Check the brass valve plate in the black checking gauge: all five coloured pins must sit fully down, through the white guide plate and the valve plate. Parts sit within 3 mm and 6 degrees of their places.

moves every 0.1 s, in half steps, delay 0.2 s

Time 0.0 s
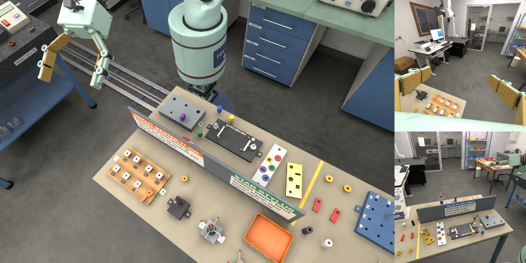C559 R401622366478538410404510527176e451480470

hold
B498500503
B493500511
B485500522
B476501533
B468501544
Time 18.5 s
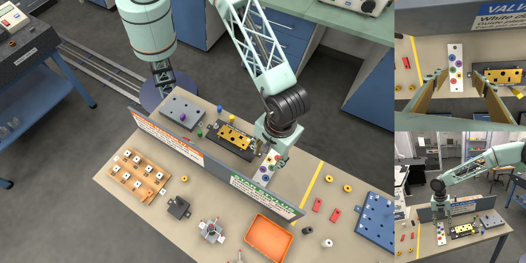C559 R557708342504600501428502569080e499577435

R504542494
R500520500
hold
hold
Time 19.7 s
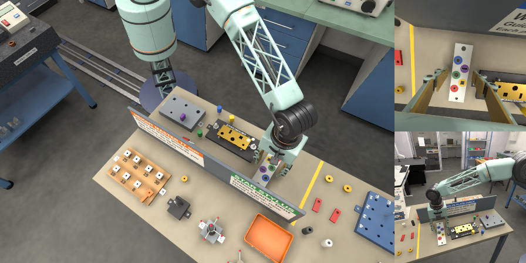C559 R560721338500600500419500559080e504593433

R500508500
hold
hold
hold
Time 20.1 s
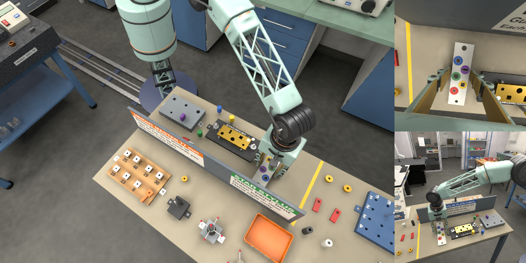C559 R560724339500600500419500559059e504594432

hold
hold
R500484500
R498464500500502500500
R494434506500510500500
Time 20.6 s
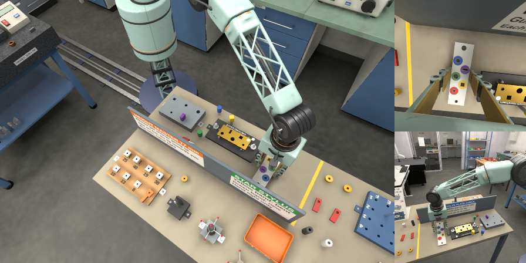C559 R560724339500600500419500559057e504594432

R485416515500518500500
R477418525500528500500
R471434529502534500500
R469460531504538500500
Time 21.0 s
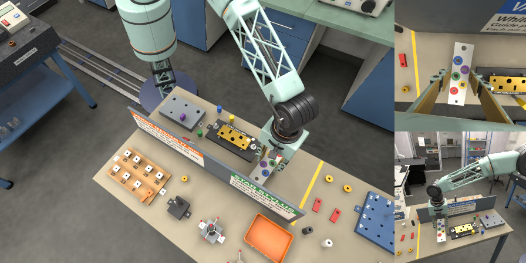C559 R558711340500600498425501566057e502584435

R469470533504538500500
R469478533504540502500
R469482533502540502500
R471488533502538502500
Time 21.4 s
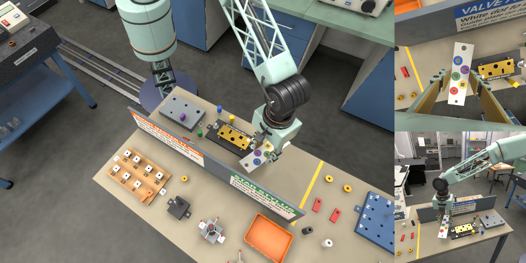C559 R552703347501600499446502584057e498567439

R471488533502538500500
R469488533504538500500
R469488533504538500500
R469490531502540500500
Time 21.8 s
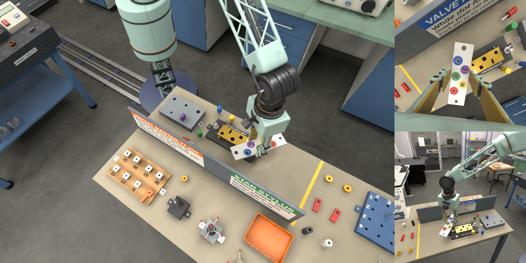C559 R546701354501600498472502596057e495557443

R469490531502540502500
R469488531502538502500
R469490533502538500500
R469490533502538500500
